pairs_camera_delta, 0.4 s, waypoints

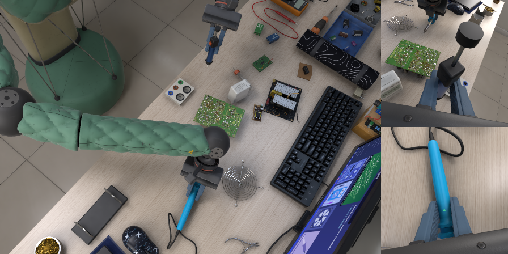R 9 203 1010, -25 77 58, -92 -37 10, 19. L 67 -240 1030, -29 94 18, -95 -30 3, 18. Base. Camera 1036, 7 -39 -92

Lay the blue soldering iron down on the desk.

R: position x=+0 y=+3 z=+9 rotation rx=+0.1 ry=+0.0 rz=+0.0 grip=-19 | L: position x=+0 y=+0 z=+0 grip=-17
